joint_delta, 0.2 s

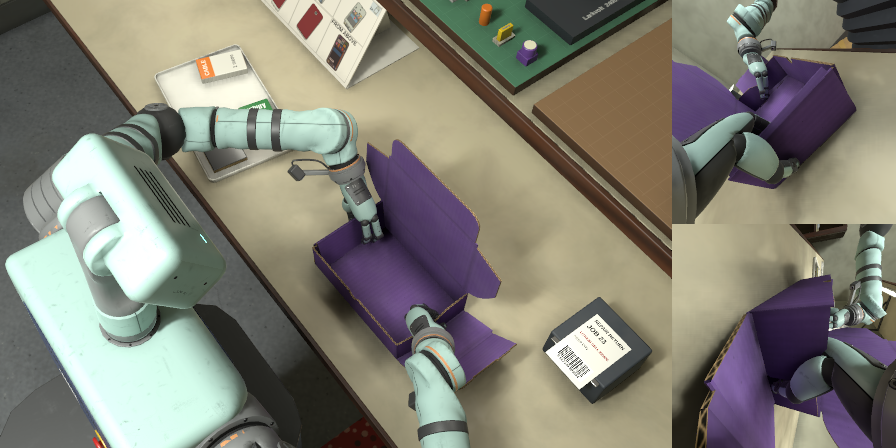R joints 30 44 -49 112 48 -46 -27, 457 -88 17, 65 1 -76, 2 100 3, 0, tips 10 32 104, 17 41 105, 5 42 104. L joints 42 43 -41 89 110 -79 -33, 460 132 22, 0 -5 -100, -1 100 -5, 16, tips 13 -29 103, 19 -57 105, 4 -57 105. Torso joints 295. Base. Camera -35 -471 1312, 31 42 -85, 81 -59 0

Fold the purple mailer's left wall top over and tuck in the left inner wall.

R498495495485494512489500t507529485i499480489m499492495 L500500503497505499497485t502480492i498519493m500509496 B500500500
